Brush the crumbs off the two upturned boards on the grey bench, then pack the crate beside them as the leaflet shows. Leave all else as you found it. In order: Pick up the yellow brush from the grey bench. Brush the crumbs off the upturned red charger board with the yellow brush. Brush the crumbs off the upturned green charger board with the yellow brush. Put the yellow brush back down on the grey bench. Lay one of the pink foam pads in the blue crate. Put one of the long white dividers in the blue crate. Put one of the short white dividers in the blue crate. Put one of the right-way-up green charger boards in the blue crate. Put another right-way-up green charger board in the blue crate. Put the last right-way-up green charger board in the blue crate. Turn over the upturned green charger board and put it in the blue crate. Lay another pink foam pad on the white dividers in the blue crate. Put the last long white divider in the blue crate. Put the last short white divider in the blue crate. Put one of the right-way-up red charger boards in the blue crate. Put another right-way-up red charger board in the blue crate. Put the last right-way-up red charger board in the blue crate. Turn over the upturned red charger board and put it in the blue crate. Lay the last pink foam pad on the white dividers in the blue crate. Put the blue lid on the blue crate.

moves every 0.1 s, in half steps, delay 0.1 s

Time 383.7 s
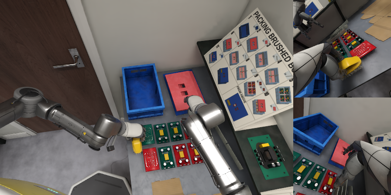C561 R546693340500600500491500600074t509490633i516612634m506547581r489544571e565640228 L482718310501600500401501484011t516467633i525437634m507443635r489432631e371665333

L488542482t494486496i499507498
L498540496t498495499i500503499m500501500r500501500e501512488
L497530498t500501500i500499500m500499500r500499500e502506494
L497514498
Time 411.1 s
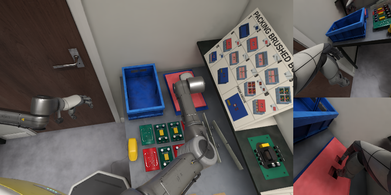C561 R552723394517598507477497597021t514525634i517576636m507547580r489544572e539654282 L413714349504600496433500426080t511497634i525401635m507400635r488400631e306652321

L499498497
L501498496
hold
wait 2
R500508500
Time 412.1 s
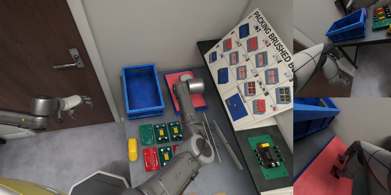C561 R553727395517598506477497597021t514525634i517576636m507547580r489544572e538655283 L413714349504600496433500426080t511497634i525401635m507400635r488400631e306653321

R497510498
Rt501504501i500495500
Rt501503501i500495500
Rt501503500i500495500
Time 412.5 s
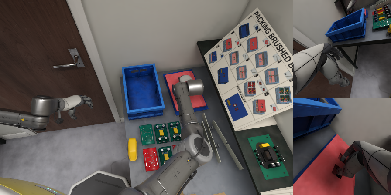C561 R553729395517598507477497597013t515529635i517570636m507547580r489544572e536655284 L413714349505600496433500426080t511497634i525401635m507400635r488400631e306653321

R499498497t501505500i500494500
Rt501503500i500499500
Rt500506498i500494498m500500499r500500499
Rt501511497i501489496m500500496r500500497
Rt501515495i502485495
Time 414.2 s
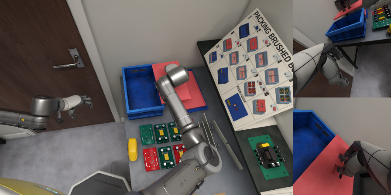C561 R527701391517598507481497598009t516532634i517567635m507548569r489546561e541655277 L413714349504600496433500426080t511497634i525401635m507400635r488400631e306653321

R386500484500502500500t500515496
R389502483t500515496
R397502484497502501500t500514496
R421508488t500514496
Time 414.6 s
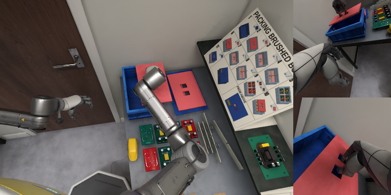C561 R503701389517598507482496598010t516532634i517567635m507549568r489546560e533662280 L413714349504600496433500426080t511497634i525401635m507400635r488400631e306653321

R448514492500502500500t500514496
R476512493t500515496
R491506496t500515496
Rt500514496
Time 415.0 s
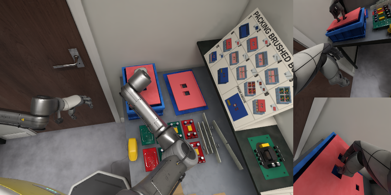C561 R490704387518598506484497599010t516532634i517567635m507549568r489546560e527666282 L413714349505600496433500426080t511497634i525401635m507400635r488400631e306653321

Rt500514496
Rt500514496
Rt500515496
Rt500515496
Rt500514496
R502498497t500514496
Rt500514496
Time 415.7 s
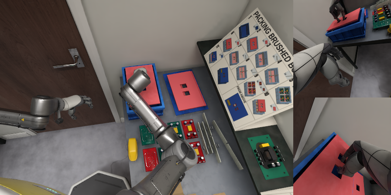C561 R490704387517598506484497599010t515532634i517567635m507549568r489546560e527666282 L413714349505600496433500426080t511497634i525401635m507400635r488400631e306653321

Rt500514496
Rt500514496
Rt499514496
Rt499514496
R499506497t499514496
R499524497500498500500t499514496
R502546497t499514496
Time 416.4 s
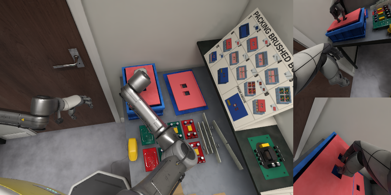C561 R490706387517598506483497599010t515532634i517567635m507549568r489546560e526667281 L413714349505600496433500426080t511497634i525401635m507400635r488400631e306653321

R502566497t499514496
R502578497t499514496
R499582497t499514496e478522490
R499572497503500499500t499514496e478518493
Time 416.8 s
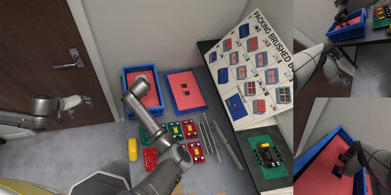C561 R491720387517598505483498598010t515532634i517567635m507549568r489546560e523671279 L413714349505600496433500426080t511497634i525401635m507400635r488400631e306653321

R499556497t499514496e482516495
R499536497t499507498i501493498
R501520498t500501500i500499500
R501508498t500499500i500501500
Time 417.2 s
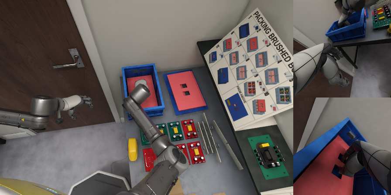C561 R490731387518598506483497598011t515531634i516567635m507549568r489546560e520674278 L413714349505600496433500426080t511497634i525401635m507400635r488400631e306653322

hold
Rt500499500i500501500
Ri500501500
Rt499495500i500505500m500500501
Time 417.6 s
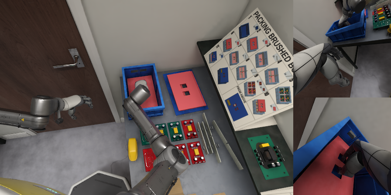C561 R490731387518598506483497598013t515530634i516569636m507549568r489546560e520674278 L413714349505600496433500426080t511497634i525401635m507400635r488400631e306653322

Rt499494500i500506500m500500502r500498505
R502488497t499493500m500499507r500497507
R502472497r500498508
R501460498t500500499m500500507r500499506
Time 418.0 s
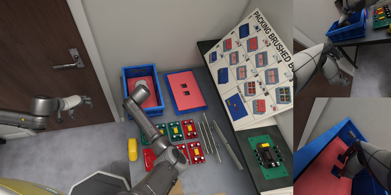C561 R491730387518598506483497598021t514524634i516575636m507548572r489544566e520674278 L413714349505600496433500426080t511497634i525401635m507400635r488400631e306653322

R499460497t501502500m500501504r500500504
R498472499m500500502
R500486500m500500502
Rt500501500r500500501
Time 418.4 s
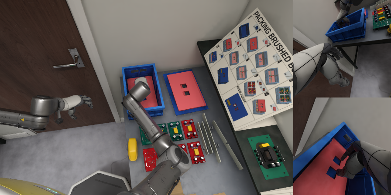C561 R490723387518598507483497598020t514526634i516576636m507548577r489544571e522672278 L413714349505600496433500426080t511497634i525401635m507400635r488400631e306653322

Rm500500502
hold
Rt500499500i500502500m500500502
Rt498491502i501512502m499501514
Rt496478502i503524502m498511537
Rt495472500i507530499m498545551
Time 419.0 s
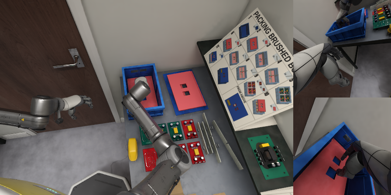C561 R490723387518598506483497598028t514521635i517583637m507547587r489544571e522672278 L413714349505600496433500426080t511497634i525401635m507400635r488400631e306653322

Rt496473497i506521498m499556542
Ri506514497m502547518
Rm502528503
hold
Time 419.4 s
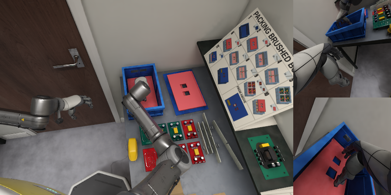C561 R491723387518598506483497598096t509492634i524609636m505600636r489544571e522672278 L413714349505600496433500426080t511497634i525401635m507400635r488400631e306653322

Rm500507500
Rt500502501i500498501m500499500
R499478497500502500500t501506501i500494501m500495500
R499450497502504501500t501509501i500490501m500491500
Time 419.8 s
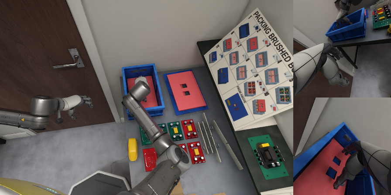C561 R490723387518598506483497598104t509491633i525612635m507611635r489544571e522672278 L413714349505600496433500426080t511497634i525401635m507400635r488400631e306653322

R502420497502512504500t502510500i500489500m500490500
R506402494504526505500t501507500i500490499m500489500
R521408483507534507500i500491500m500489500e507494500
R541432467506538509500t500502499i500490500m500489500e516502480
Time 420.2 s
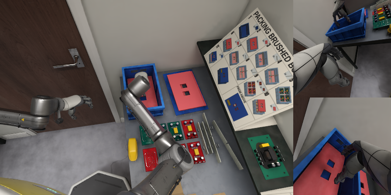C561 R491706387515599507496493600079t511502635i525597635m507598635r489544571e524671279 L413714349505600496433500426080t511497634i525401635m507400635r488400631e306653321

R567462451506538509500t501505500i500490500m500489500e524512456
R584484439506536509500t501509500i500489500m500489500e528518437
R593498430506536509500t502510500i500489500m500489500e528520425 L501498498
R596500429507538507500t502509500i500489500m500489500e527518424
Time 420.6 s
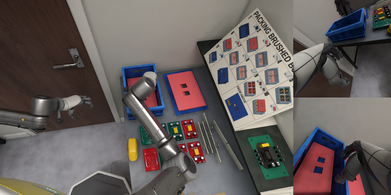C561 R505699376510599509522489597060t512508634i525585636m507584636r489544571e530674266 L413714349505600496433500426080t511497634i525401635m507400635r488400631e306653321

R596502429507538507500t502509500i500489500m500489500e523516426
R594502428504538508500t502510500i500489500m500489500e520512427
R594506428504538508500t502511500i500489500m500488500e515510428
R593512430507538507500t502511500i500494500m500494500e510510427
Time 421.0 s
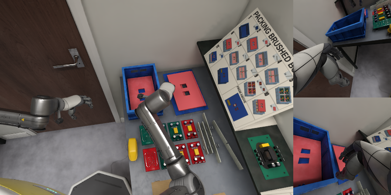C561 R524699362507599512548486587035t514520634i525571636m507571636r489544571e534677250 L413714349505600496433500426080t511497634i525401635m507400635r488400631e306652322

R592522431507538507500t502511500i500494500m500495500
R592528431507536507500t502511500
R589534432507536507500t500501499i500497499m500497499
R586540432507538507500t500505498i500496498m500496498r500500499
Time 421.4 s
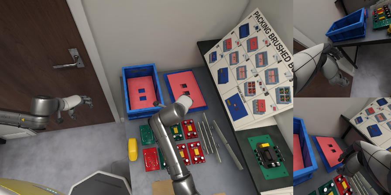C561 R544704348504599516570486570015t516533634i525564636m507564636r489544571e534679234 L413714349505600496433500426080t511497634i525401635m507400635r488400631e306653321

R585540434507538507500t500501500i500501500m501500500r501500500e490510447
R586540432506538506500t500503501i500501501m500501501e492506451
R588540434506538506500m500502501r500500501e490506457
R585540434506538509500m499500500
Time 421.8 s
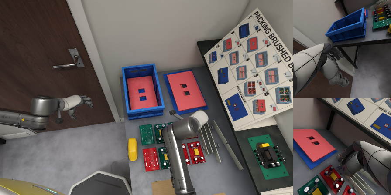C561 R562712334503598520587488548013t516534634i525564636m507563635r490544571e532681223 L413714349505600496433500426080t511497634i525401635m507400635r488400631e306653322

R585540434507536507500t500502500m500501500
R583540433507536507500t500502500
R571534444506532506500
R552524458505524503500t500501500e496502492
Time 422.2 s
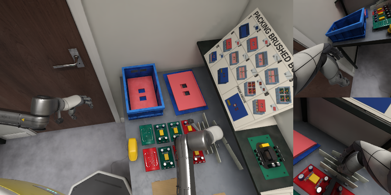C561 R577720322502597524596491527011t516536634i525563636m507564635r489544572e530682217 L413714349505600496433500426080t511497634i525401635m507400635r488400631e306653322

R531514475502514501500m500499500
R513506487500508500500
hold
R499498497
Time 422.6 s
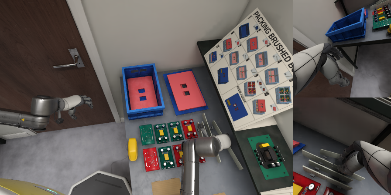C561 R585724316503597525599494514010t516537634i525563636m507564636r489544572e529683216 L413714349504600496433500426080t511497634i525401635m507400635r488400631e306653322

hold
hold
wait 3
R497498501
hold
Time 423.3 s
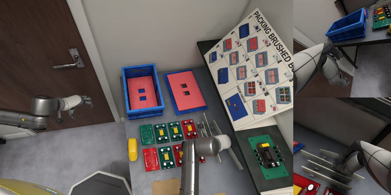C561 R585724316503597525599493514010t516537634i525563636m507563636r489544572e529683216 L413714349504600496433500426080t511497634i525401635m507400635r488400631e306653322

hold
R498504503
R497512505
R498520503
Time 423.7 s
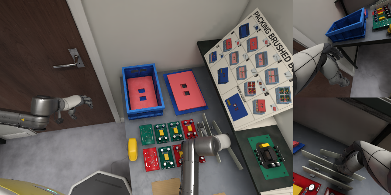C561 R585725317503597525599493514010t516537634i525563636m507563636r489544572e528683217 L413714349504600496433500426080t511497634i525401635m507400635r488400631e306653322

R497524501t500502500i500497500m500498500
R498522499t501505500i500494500m500495500
R498514499t501505500i500494500m500495500
R498506499t501505500i500494500m500494500
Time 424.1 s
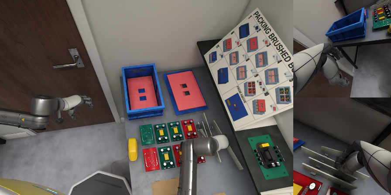C561 R585730317503597525599493514002t517541635i525559636m507559636r489544572e527684217 L413714349504600496433500426080t511497634i525401635m507400635r488400631e306653322

Rt501505500i500496499m500495500
Rt500506498i499496498m500497498r500500499
Rt501513495i498494497m500496496r500500497
R499498497t502518492i498491496m499493495
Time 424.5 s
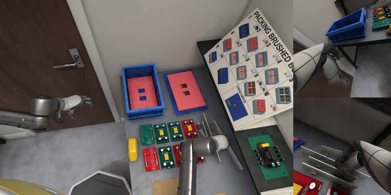C561 R585730317503597525599493514000t517542635i525557636m507558635r489544571e527684217 L413714349504600496433500426080t511497634i525401635m507400635r488400631e306653322

R499484497t502517493r500500497
R499470497t501516494r500500497
R498454499t501516494i497490496r500500497
R494442501t501516494r500500497e519488501
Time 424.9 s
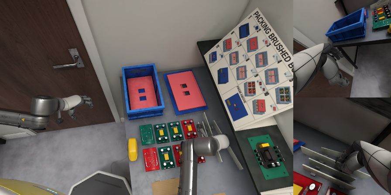C561 R585727317503597525599493514000t517543634i526557636m506557635r489544567e527684217 L413714349504600496433500426080t511497634i525401635m507400635r488400631e306653322

R476442515500498500500t501516494r500501497e514492512
R453448531t501516494r500501497e501502527
R430452547t501516494r500501497e489512545
R414456556t501516494r500501497e481516557
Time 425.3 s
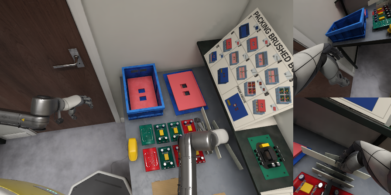C561 R576714323503597526599493515000t517543634i526557636m506557635r489545563e528683221 L413714349504600496433500426080t511497634i525401635m507400635r488400631e306653322

R409460560501500498500t501516494e477516564
R409462560t501516494r500501498
R411462558498498499500t501516494r500501499
R411462558t501516494
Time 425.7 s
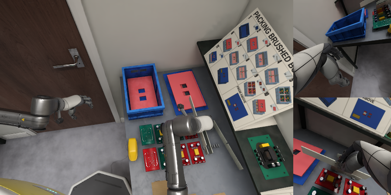C561 R558706336504597526599492515000t517543634i526557636m506557635r489546560e523687235 L413714349504600496433500426080t511497634i525401635m507400635r488400631e306653322

R411460558t501516494e472506578
R411462558t501516494m500493497e471502579
R411466558501498498500t501516494e465500580
R408470559t501516494e458498580
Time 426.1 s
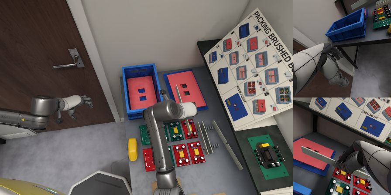C561 R539699349505597526598491516000t517543634i526557636m507557635r489546560e516688250 L413714349504600496433500426080t511497634i525401635m507400635r488400631e306653322

R407478560t501516494e454496580
R407486560t501516494e451492578
R407496560498500499500t501516494e447490573
R407498560t501516494e444488569
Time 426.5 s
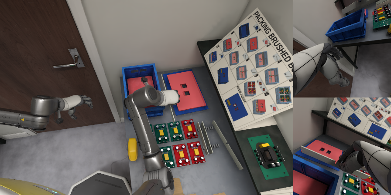C561 R520696362506597525598490516000t517543634i526557636m507557635r489546560e506687266 L413714349504600496433500426080t511497634i525401635m507400635r488400631e306653322

R407500560500498500500t501516494e444486566
R408500559t501516494
R412500556t501516494
R418500554501498498500t501516494
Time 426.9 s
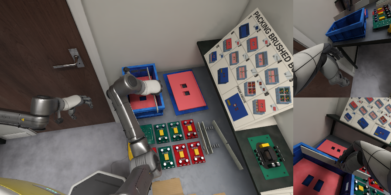C561 R501696375506597525598490517000t517543634i526557636m507557635r489546560e494684279 L413714349505600496433500426080t511497634i525401635m507400635r488400631e306653321

R437508540t501516494
R460514524t501516494
R482512509t501516494
R496504502t501516494
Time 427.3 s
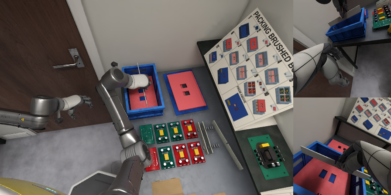C561 R491699382507597525598488517000t517543634i526557636m507557635r489546560e487681285 L413714349505600496433500426080t511497634i525401635m507400635r488400631e306653321

Rt501516494
Rt501516494
Rt501516494
Rt501516494
Rt501516494
Rt501516494
Rt500516494
R505498496t500516494
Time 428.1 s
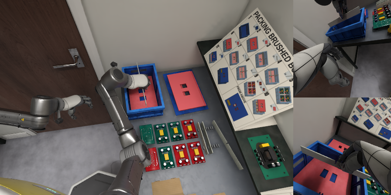C561 R491699382507597525598489517000t517543634i526557636m507557635r489546560e486681285 L413714349505600496433500426080t511497634i525401635m507400635r488400631e306653321

Rt500516494
Rt500516494
Rt500516494
Rt500516494
R502500497502502501500t500516494
R502502497501504503500t500516494
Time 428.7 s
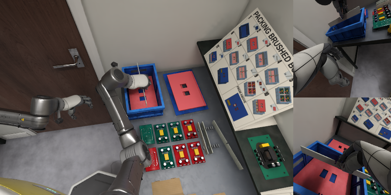C561 R491699382507597525598489517000t517543634i526557636m507557635r489546560e487682284 L413714349505600496433500426080t511497634i525401635m507400635r488400631e306653321

R502504497502506504500t500516494e502498504
R502504497502506504500t500516494
R502502497502504504500t500516494
R502500497501502503500t500516494
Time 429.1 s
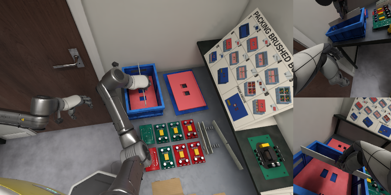C561 R491700382505596526599491514000t517543634i526557636m507557635r489546560e487682284 L413714349505600496433500426080t511497634i525401635m507400635r488400631e306653321

Rt500516494
Rt500516494
Rt500516494
Rt500516494
R501498498t500516494
Rt500516494
Rt500516494i498491497
R499498497t500516494
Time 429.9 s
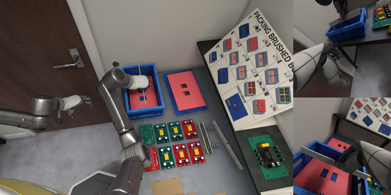C561 R491700382505596526599492513000t517543634i526557636m507557635r489546560e487682285 L413714349505600496433500426080t511497634i525401635m507400635r488400631e306653322

Rt500516494
R501498498t500516494
Rt500516494
Rt500516494
Rt500516494
Rt500516494
R502498497503500499500t500516494
R502504497t500516494
